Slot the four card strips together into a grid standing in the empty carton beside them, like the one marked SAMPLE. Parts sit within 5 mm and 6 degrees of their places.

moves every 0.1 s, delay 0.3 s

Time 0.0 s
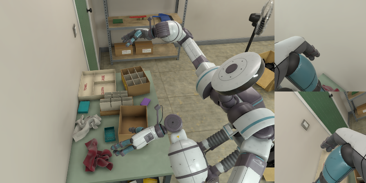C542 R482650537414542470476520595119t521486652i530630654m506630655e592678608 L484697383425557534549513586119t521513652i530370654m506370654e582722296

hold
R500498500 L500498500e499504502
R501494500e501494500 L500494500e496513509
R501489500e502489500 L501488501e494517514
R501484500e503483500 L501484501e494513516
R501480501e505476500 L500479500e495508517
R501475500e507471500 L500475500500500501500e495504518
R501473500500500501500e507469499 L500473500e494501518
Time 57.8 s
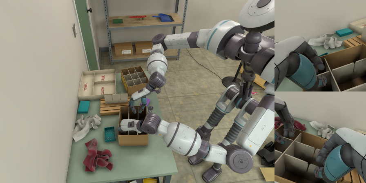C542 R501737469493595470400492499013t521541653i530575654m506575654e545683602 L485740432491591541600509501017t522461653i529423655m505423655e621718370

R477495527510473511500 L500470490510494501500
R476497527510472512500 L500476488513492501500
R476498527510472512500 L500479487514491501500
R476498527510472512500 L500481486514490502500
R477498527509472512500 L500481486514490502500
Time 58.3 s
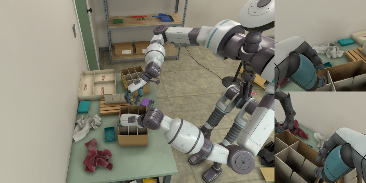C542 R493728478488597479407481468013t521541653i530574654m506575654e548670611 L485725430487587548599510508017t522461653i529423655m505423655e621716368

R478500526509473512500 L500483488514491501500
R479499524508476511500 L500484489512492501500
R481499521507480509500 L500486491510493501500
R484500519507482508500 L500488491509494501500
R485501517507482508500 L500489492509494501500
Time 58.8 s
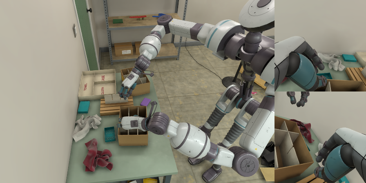C542 R481727491474596487440474424013t521541653i530574654m506575654e555656621 L485713424475572565596508527017t522460653i529423655m505423655e627721369

R486501517506483507500 L500489492509494501500e506506502
R486501517506484507500 L500489493508494501500e506506502
R486503517507484507500 L500489493508494501500e505507503
R485505517507483508500 L500489494508495501500
R485506518507482508500 L500489494508495501500
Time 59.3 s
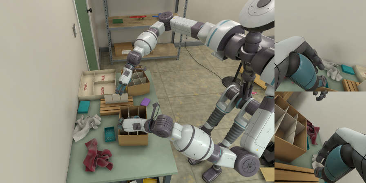C542 R471726502463592488477478405013t521541653i530575654m506575654e557651623 L485705419465558574591504541017t522460653i529423655m505423655e631726371

R487505515506484507500 L500491494507495501500
R490504511504488505500 L500494496505496501500
R495502506503493503500 L500496498503498501500
hold
R500500500
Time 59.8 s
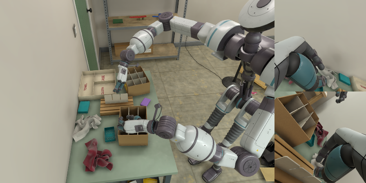C542 R463729510455588485508488401013t521541653i530575654m506575654e556652622 L484700415457547577587500549017t522460653i529423655m505423655e633729373

R500501500
hold
R501504500
R502509499500500499500
R502515499e497503497
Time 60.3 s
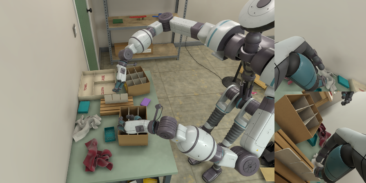C542 R462729511454587485512490401013t521541653i530574654m506575654e556653622 L484699415455545577586500550017t522460653i529423655m505423655e633729374

R501519500501500499500e496504496
R500519500e496505496
R501519499e497505497
R500517499
R499514499
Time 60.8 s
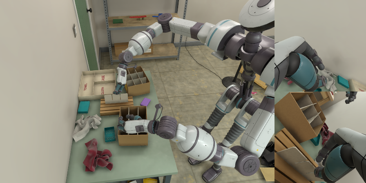C542 R463737511455588486512490401013t521541653i530575654m506575654e555655621 L484699415455545577586500550017t522460653i529423655m505423655e633729374

R500513499
R501510499
hold
R500502500
hold
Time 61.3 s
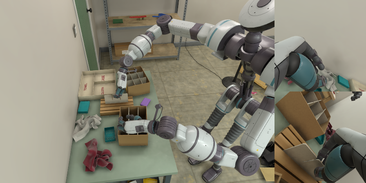C542 R463744510455588486512490401013t521541653i530574654m506575654e554657619 L484699415455545577586500550017t522460653i529423655m505423655e633729374

hold
Rt500499500
Rt500503500i500497500m500496500
Ri500496500
Ri500496500m500495500
Rt500503500i500496500m500495500
Rt500503500i500496500m500495500
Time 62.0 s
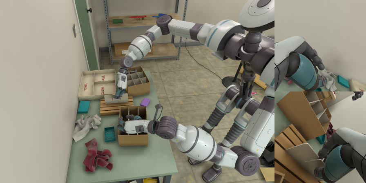C542 R463745510455588486512490401009t521542653i530572654m506572654e554658619 L484699415455545577586500550017t522460653i529423655m505423655e633729374

Ri500496500m500495500
Rt500503500i500495500
Rt500504499i500497499m500499499
Rt501513496i500493497m500496498
R500500500t502521492i500488494m501494496
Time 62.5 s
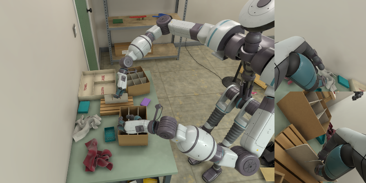C542 R463745510455588486512490401001t521545653i530567655m506566655e554657619 L484699415455545577586500550017t522460653i529423655m505423655e633729374

R500494500t502521492m501493496
R500486500t502521492i499487494m501492496
R500472500
R501458500i499487495
R500447499499501500500
R500443498499501499500
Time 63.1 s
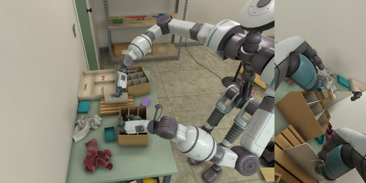C542 R463741510455588486512490401000t522548652i530565654m506566654e554655620 L484699415455545577586500550017t522460653i529423655m505423655e633729374

R500447490496504493500
R500454479492509485500
R499469471489513479500
R498482467487514476500
R499490466486515476500e483511484
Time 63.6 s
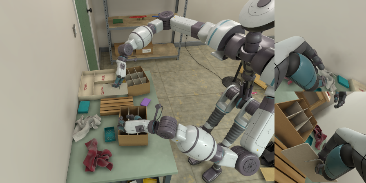C542 R464714508460590484507486401000t522548652i530565654m506566654e555650622 L485699415455545577586500550017t522460653i529423655m505423655e633729374

R500492466486516476500e484508485
R501493466487516476500
R501495467487515476500 L501500500
R501494467486515477500
R501495468486516477500
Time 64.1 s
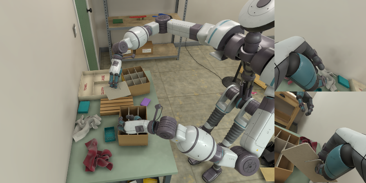C542 R465705490496595470470470410000t522548652i530565654m506566654e547656613 L484699415455545577586499550017t522460653i529423655m505423655e633730374

R501496468487516476500
R501496467487515476500
R502496467486516476500
R503496467486516476500e493502491
R503496469487515477500
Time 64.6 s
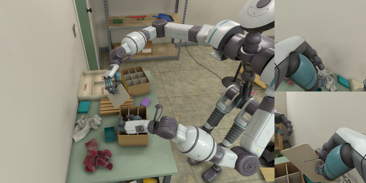C542 R467702471524581446433473430000t522548652i530565654m506566654e541661606 L484699415455545577586500550017t522460653i529423655m505423655e633729374

R503496470488514479500
R503499476490512483500
R502498483493508488500
R501498491496505494500
R501500497499502498500
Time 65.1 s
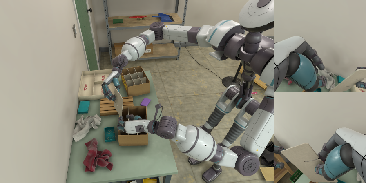C542 R469699453535553423411495455000t522548652i530565654m506566654e537662601 L484699415455545577586500550017t522460653i529423655m505423655e633729374

hold
hold
L496500506500500499500
L493499512500501499500
L489499520501502499500
